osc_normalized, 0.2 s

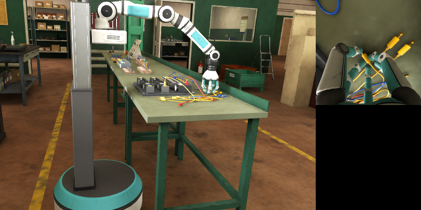R 737 -78 877, -1 6 -100, 24 -97 -7, 41, tips 0 -37 146, 13 -3 146, 15 20 147, -14 19 145, -13 -3 147. Base. Camera -78 -1717 1259, 26 93 -26, 97 -26 4

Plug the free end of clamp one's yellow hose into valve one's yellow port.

[0.002, -0.001, 0.025, -0.012, -0.006, -0.001, 0.47, 0.000, 0.000, 0.000, 0.000, 0.000, 0.000, 0.000, 0.000, 0.000, 0.000, 0.000, 0.000, 0.000, 0.000, 0.000, 0.000, 0.000, 0.000]
